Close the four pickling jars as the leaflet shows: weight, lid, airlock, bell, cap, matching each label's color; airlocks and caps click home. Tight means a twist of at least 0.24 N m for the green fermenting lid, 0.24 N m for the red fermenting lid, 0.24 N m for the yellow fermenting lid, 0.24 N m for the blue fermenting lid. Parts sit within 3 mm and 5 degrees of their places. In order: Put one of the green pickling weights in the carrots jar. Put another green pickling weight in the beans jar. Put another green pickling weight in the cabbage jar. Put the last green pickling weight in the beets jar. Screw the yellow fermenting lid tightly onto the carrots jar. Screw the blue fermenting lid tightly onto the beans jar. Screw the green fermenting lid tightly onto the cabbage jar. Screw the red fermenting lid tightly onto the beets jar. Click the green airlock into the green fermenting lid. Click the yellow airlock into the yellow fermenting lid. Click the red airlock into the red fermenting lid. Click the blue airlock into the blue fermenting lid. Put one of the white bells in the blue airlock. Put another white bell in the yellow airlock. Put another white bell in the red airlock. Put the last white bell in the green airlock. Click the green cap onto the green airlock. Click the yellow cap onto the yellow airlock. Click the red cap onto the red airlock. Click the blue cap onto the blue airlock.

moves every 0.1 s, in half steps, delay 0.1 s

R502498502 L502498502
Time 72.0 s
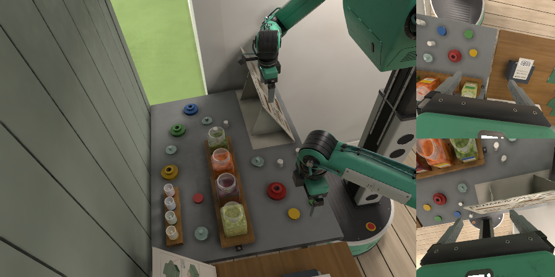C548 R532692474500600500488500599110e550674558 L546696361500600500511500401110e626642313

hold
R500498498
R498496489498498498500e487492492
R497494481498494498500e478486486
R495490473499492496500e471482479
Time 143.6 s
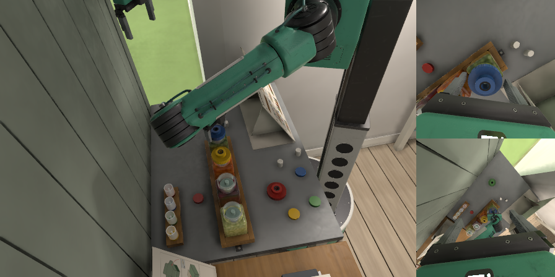C548 R431613473500600500548500587110e499554538 L479729458500600501547500589088e464629378

L502498501500406500500
L502500499500406500500
L502500501500406500500e515524488
L502498501500404500500
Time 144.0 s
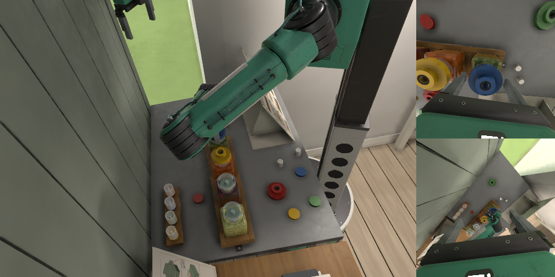C548 R431613473500600500548500587110e499554538 L479729458500600500477500597088e468635374

L502498501500404500500
L504498501500406500500
L504498501500430500500
L502498501500470500500
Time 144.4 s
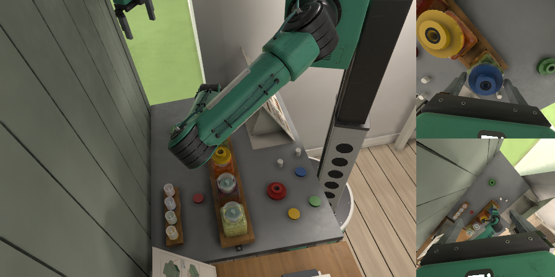C548 R431613473500600500548500587110e499554538 L479728458500600500422500563088e473641371

hold
hold
L502500501501500502472
hold
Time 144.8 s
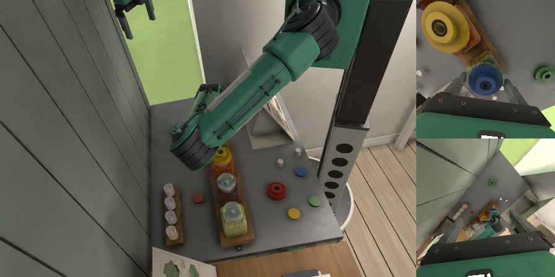C548 R431613473500600500548500587110e499554538 L479729458500600501421499561075e473641371

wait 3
L502500501
L502502501
hold
hold
L502502501500526500500
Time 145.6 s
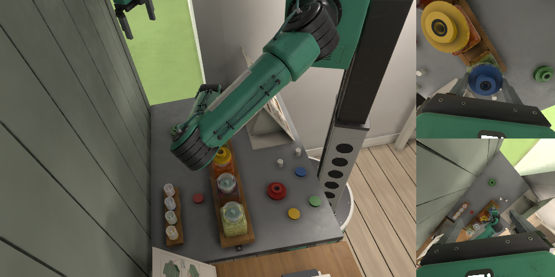C548 R431613473500600500548500587110e499554538 L479729458500600500420499561073e473641371

L502502501500564500500
L502502501498588501500
L502502501498594501500
L502502501500596500500
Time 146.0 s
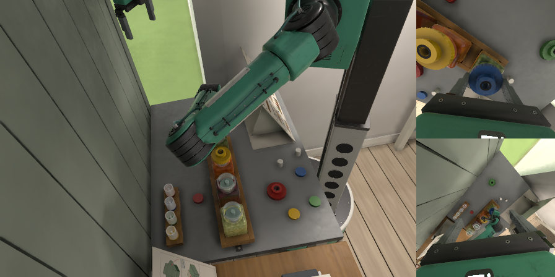C548 R431613473500600500548500587110e499554538 L479729458500600501466499594073e470637373

L502502501498596501500
L502502501498596501500
L503502503501596502500
L503500503499596502500
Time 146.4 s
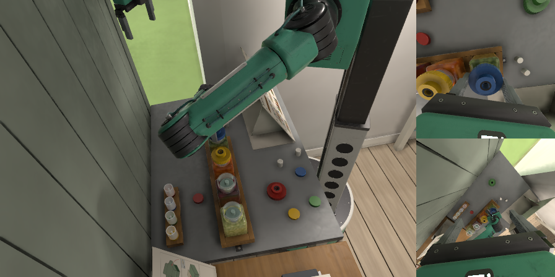C548 R431613473500600500548500587110e499554538 L479729458500600501537499593073e466632376

L503500503499596502500
L501502504501596502500
L501500504501590502500
L501500504499572502500
